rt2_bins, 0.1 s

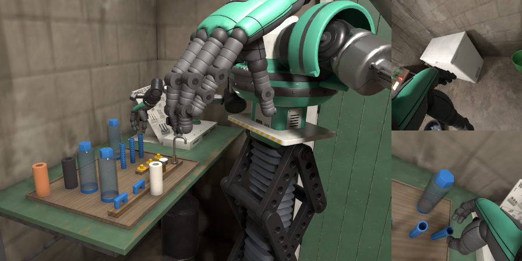R 257 -551 145, 0 -1 -100, 35 -94 1, 35, tips 15 22 124, 24 72 125, 6 72 125, -10 40 66, -21 39 59. L 418 426 462, 0 0 -100, -100 0 0, 96, tips 15 12 123, 21 -106 124, 4 -106 125, -13 -107 122, -28 -104 102. Base. Camera 587 703 542, -41 -86 -30, -90 43 1

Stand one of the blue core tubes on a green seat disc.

0 128 128 124 128 128 128 163 128 128 128 128 128 128 128 128 128 128 128 128 128 128 128 128 128 128 128 128 128 0 128 128 128 128 128 128 128 128 128 128 128 128 128 128 128 128 128 128
